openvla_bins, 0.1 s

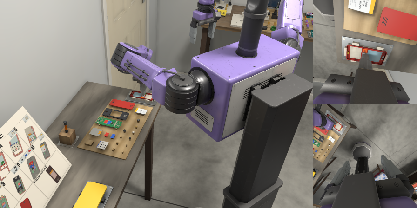R 198 -290 1388, -2 80 60, 82 -33 47, 94. L -66 -61 1601, -2 79 61, -96 -18 20, 0. Base. Camera 962, 3 -80 -61

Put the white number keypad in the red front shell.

128 128 128 128 128 128 255 127 126 124 128 128 128 1 128 128 128
